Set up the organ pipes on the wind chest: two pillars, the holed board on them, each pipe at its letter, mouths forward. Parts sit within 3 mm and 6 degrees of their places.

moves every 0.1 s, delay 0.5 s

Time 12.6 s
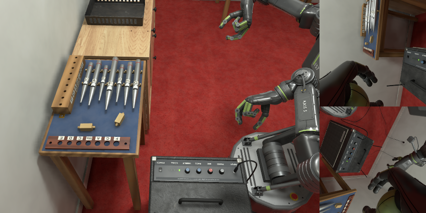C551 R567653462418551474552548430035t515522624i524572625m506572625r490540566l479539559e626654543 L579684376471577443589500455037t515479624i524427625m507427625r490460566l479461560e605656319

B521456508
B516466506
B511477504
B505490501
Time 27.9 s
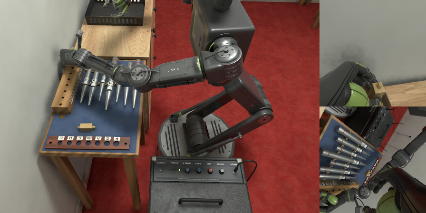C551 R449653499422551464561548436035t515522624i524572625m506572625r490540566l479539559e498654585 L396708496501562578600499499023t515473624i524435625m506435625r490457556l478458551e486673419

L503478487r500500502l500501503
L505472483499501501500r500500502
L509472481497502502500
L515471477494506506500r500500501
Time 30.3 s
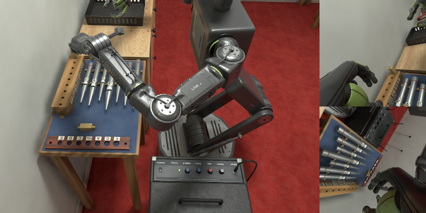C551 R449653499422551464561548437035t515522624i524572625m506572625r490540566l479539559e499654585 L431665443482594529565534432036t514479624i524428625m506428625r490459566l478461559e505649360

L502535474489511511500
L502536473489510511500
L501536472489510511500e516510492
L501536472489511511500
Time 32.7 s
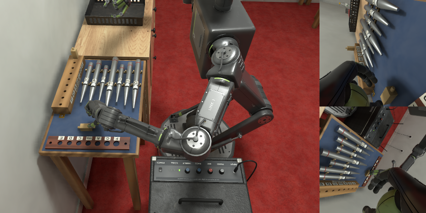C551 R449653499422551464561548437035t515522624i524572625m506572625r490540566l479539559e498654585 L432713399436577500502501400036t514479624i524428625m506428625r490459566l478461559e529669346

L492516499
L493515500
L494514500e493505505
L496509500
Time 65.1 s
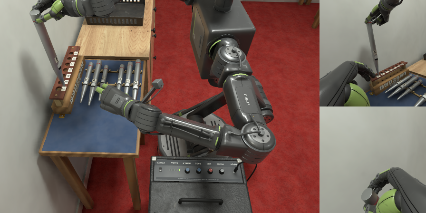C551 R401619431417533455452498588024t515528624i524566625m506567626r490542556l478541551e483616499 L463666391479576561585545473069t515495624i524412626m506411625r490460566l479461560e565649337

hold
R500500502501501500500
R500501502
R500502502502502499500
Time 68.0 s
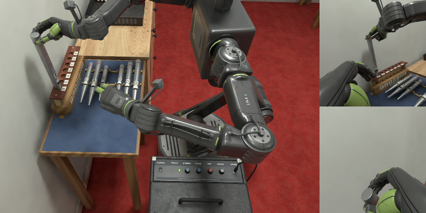C551 R397639431416537459455496589024t515528624i523566625m506567626r490542556l478541551e479627497 L463666391479576561585546473069t515495624i524412626m506411625r490460566l479461560e565649337

Rl501499501
Rt500506499r500499502l501499502
R501499502m500496499
Rr500499502
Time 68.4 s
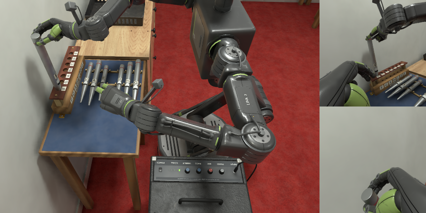C551 R397640431416536458454496589025t516527624i523567625m506567625r490543556l478542551e479628498 L463666391479576561585545473069t515495624i524412626m506411625r490460566l479461560e565649337

Rl501500501
hold
Rt500503499i500499499m500498499
Rt499500500i500499500m500499500r500500499l500500499
Rt500498500i500502500m500502500
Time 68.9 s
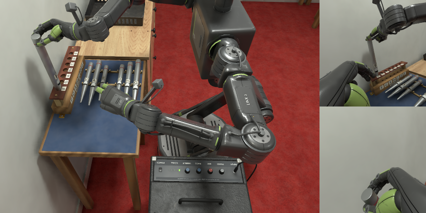C551 R397641431416536458454496589026t515527625i523567625m507567626r490542558l478541553e479628498 L463666391479576561585546473069t515495624i524412626m506411625r490460566l479461560e565649337

Rt500496500i500505500m500505500
Rt500496500i500505500m500505500
Ri500503500m500503500r500500502l500500502
Rr500498503l500500503
Rr500498504
R502498502t500500499r500498503l500500503
R504497503m500499500r500500502
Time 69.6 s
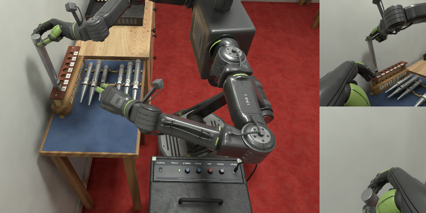C551 R397641431417536458454496589032t515523625i523570625m507570626r490542558l478541553e479628498 L463666391479576561585546473069t515495624i524412626m506411625r490460566l479461560e565649337

R508495505t500501500r500500502
R511492507r500500502l500500501
R513490509r500500502
R514491508
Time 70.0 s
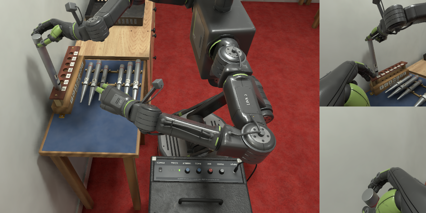C551 R397641431417536458454496589036t515521625i523572625m507572626r490540562l478541556e479628498 L463666391479576561585546473069t515495624i524412626m506411625r490460566l479461560e565649337

R510493507r500501501l501498502
R505496504
Rl501499501
hold
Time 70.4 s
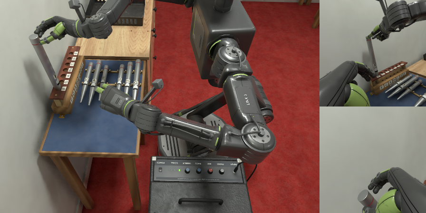C551 R400638433417536458454496589035t515522625i523572625m507571626r490539564l478541558e478626501 L463666391479576561585546473069t515495624i524412626m506411625r490460566l479461560e565649337

R501499501
R500499502499498501500
R499501503497495503500
R497503505496491505500
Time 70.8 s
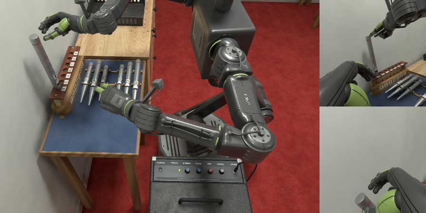C551 R403636435416536458454496589034t515522625i523572625m507571626r490540566l479539559e478624504 L463666391479576561585546473069t515495624i524412626m506411625r490460566l479461560e565649337

R495505506494489506500
R494505506493487507500
R495505505493487507500
R495504502495489505500
R493504497497493503500
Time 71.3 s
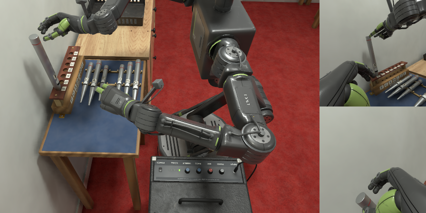C551 R403637435418532453449497586034t515522625i523572625m507571626r490540566l479539559e477624507 L463666391479576561585546473069t515495624i524412626m506411625r490460566l479461560e565649337

R492503494498497502500
R492501494
R494500494
R494500495
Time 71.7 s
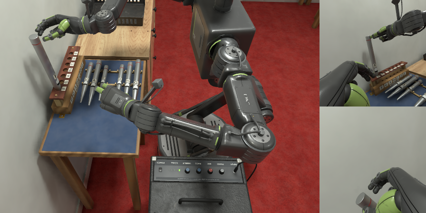C551 R400639436426520436434499575034t515522625i523572625m507571626r490540566l479539559e474628519 L463666391479576561585546473069t515495624i524412626m506411625r490460566l479461560e565649337

R496500497
hold
R501499501
hold
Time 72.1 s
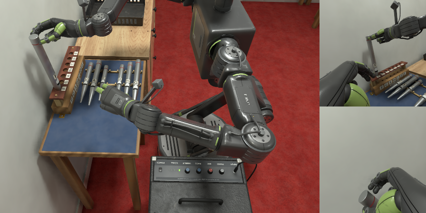C551 R396641432429517432431499572034t515522625i523572625m507571626r490540566l479539559e473631517 L463666391479576561585545473069t515495624i524412626m506411625r490460566l479461560e565649337

hold
Rt500506500i500495500m500494500
hold
Rt500506500i500495500m500494500
Rt500501499i500495500m500499499
Rt500504499i500499500m500497499
Rt500507498i500499499m500496498r500500498l500500499
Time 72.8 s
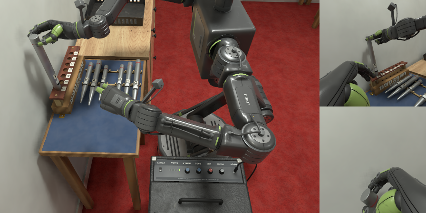C551 R395641431429517432431499572034t515522625i523572625m507571626r490540566l479539559e473632516 L463666391479576561585546473069t515495624i524412626m506411625r490460566l479461560e565649337

R502498502m500497499r500500497l500500498
R503497502500500501500l500500497
R504497502r500500497
R505499502499500502500
R504500502t501505499i500498500r500501498l500501498
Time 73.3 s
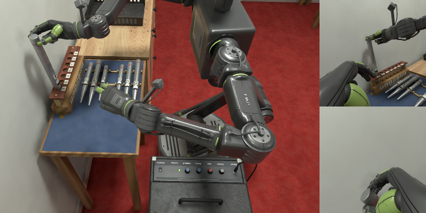C551 R395641431429517432431499572027t515525625i524567626m507567626r490540566l479539559e473632516 L463666391479576561585546473069t515495624i524412626m506411625r490460566l479461560e565649337

hold
hold
R502499500
R503499499501500500500
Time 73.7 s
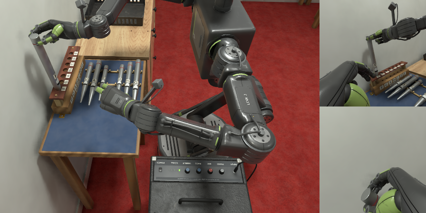C551 R396641431428516432431499572026t515526624i524568625m507567626r490540563l479539557e473631516 L463666391479576561585545473069t515495624i524412626m506411625r490460566l479461560e565649337

hold
hold
hold
Rt500503500i500499500m500498500
Rt499500500i500499500m500499500
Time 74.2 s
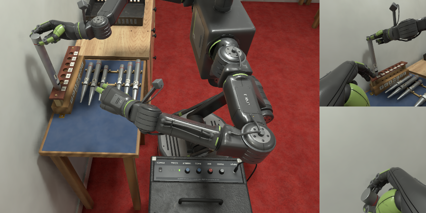C551 R397641431428515432431498572026t515526624i524568625m507567626r490541561l478540555e473632516 L463666391479576561585546473069t515495624i524412626m506411625r490460566l479461560e565649337

Rt500498500i500502500m500502500
Rt500496500i500505500m500504500
Rt500496500m500505500
Ri500503500m500504500r500500501l500500501
Rr500500502l500500502
hold
R502498503r500500502l500500502
R503497504r500500502l500500502
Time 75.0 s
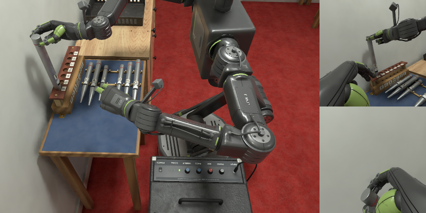C551 R397641431428515432431498572030t515524625i524570625m507569626r490541561l478540555e473632516 L463666391479576561585546473069t515495624i524412626m506411625r490460566l479461560e565649337

R506496506
R509495510r500500502
R511494512
R512494512l501499501
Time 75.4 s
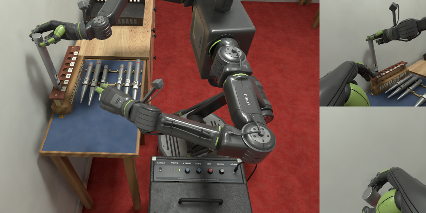C551 R397641431428515432431498572037t515521625i524572625m507573626r490541562l478540556e473632516 L463666391479576561585546473069t515495624i524412626m506411625r490460566l479461560e565649337

R509495509r500499501
R504497505
hold
R501499501 L501499501
